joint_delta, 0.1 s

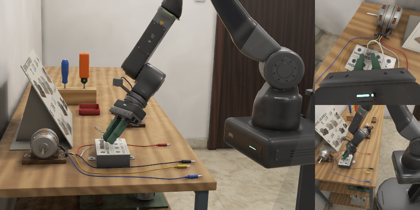R joints 25 51 98 95 28 -128, 558 -113 68, 64 22 -73, 28 -96 -3, 22. Torso joints 508. Camera 896 1153 484, -35 -91 -23, -94 35 4

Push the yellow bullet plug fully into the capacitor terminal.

R474473499361475682509
